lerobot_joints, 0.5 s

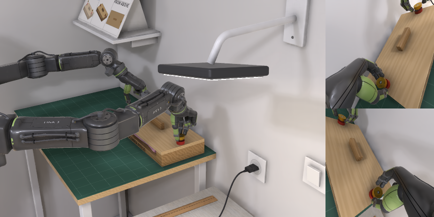R joints 88 33 -85 55 97 -57 -16, 674 -208 96, 0 1 -100, 81 58 0, 34, tips 15 22 124, 23 71 125, 7 71 125, -10 41 64, -21 38 58. L joints 85 25 -79 57 84 -59 -4, 674 126 91, -1 0 -100, -82 57 1, 29, tips 17 -24 124, 24 -67 125, 6 -69 125, -10 -43 56, -22 -42 51. Torso joints 407. Base. Camera -64 -1379 805, 46 79 -40, 86 -51 -3
{"right_j1.pos": 88.4, "right_j2.pos": 33.0, "right_j3.pos": -84.9, "right_j4.pos": 55.5, "right_j5.pos": 96.7, "right_j6.pos": -56.6, "right_j7.pos": -15.9, "right_grip.pos": 35, "right_thumb_x.pos": 15.0, "right_thumb_y.pos": 22.4, "right_thumb_z.pos": 124.2, "right_index_x.pos": 23.5, "right_index_y.pos": 70.6, "right_index_z.pos": 125.4, "right_middle_x.pos": 6.5, "right_middle_y.pos": 71.3, "right_middle_z.pos": 125.5, "right_ring_x.pos": -10.3, "right_ring_y.pos": 41.0, "right_ring_z.pos": 64.2, "right_little_x.pos": -21.4, "right_little_y.pos": 38.2, "right_little_z.pos": 58.0, "left_j1.pos": 85.4, "left_j2.pos": 24.7, "left_j3.pos": -79.0, "left_j4.pos": 57.1, "left_j5.pos": 83.9, "left_j6.pos": -58.8, "left_j7.pos": -4.0, "left_grip.pos": 30, "left_thumb_x.pos": 16.8, "left_thumb_y.pos": -23.9, "left_thumb_z.pos": 124.2, "left_index_x.pos": 24.1, "left_index_y.pos": -67.0, "left_index_z.pos": 125.3, "left_middle_x.pos": 6.1, "left_middle_y.pos": -68.8, "left_middle_z.pos": 124.8, "left_ring_x.pos": -10.4, "left_ring_y.pos": -42.6, "left_ring_z.pos": 55.7, "left_little_x.pos": -22.3, "left_little_y.pos": -41.8, "left_little_z.pos": 50.6, "t1.pos": 407.3, "forward.pos": 0.0, "left.pos": 0.0, "turn_left.pos": 0.0}

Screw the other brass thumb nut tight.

{"right_j1.pos": 86.6, "right_j2.pos": 28.2, "right_j3.pos": -78.8, "right_j4.pos": 42.8, "right_j5.pos": 105.1, "right_j6.pos": -64.8, "right_j7.pos": -40.9, "right_grip.pos": 26, "right_thumb_x.pos": 15.3, "right_thumb_y.pos": 28.8, "right_thumb_z.pos": 123.4, "right_index_x.pos": 23.5, "right_index_y.pos": 64.5, "right_index_z.pos": 125.0, "right_middle_x.pos": 6.5, "right_middle_y.pos": 65.2, "right_middle_z.pos": 124.5, "right_ring_x.pos": -10.3, "right_ring_y.pos": 40.5, "right_ring_z.pos": 65.7, "right_little_x.pos": -21.2, "right_little_y.pos": 38.8, "right_little_z.pos": 59.1, "left_j1.pos": 85.7, "left_j2.pos": 17.7, "left_j3.pos": -80.1, "left_j4.pos": 63.0, "left_j5.pos": 49.7, "left_j6.pos": -79.6, "left_j7.pos": 64.3, "left_grip.pos": 33, "left_thumb_x.pos": 17.0, "left_thumb_y.pos": -23.3, "left_thumb_z.pos": 124.2, "left_index_x.pos": 24.1, "left_index_y.pos": -70.7, "left_index_z.pos": 125.3, "left_middle_x.pos": 6.1, "left_middle_y.pos": -70.3, "left_middle_z.pos": 124.9, "left_ring_x.pos": -10.4, "left_ring_y.pos": -40.6, "left_ring_z.pos": 60.2, "left_little_x.pos": -21.9, "left_little_y.pos": -40.8, "left_little_z.pos": 53.6, "t1.pos": 406.4, "forward.pos": 0.0, "left.pos": -0.1, "turn_left.pos": 0.0}
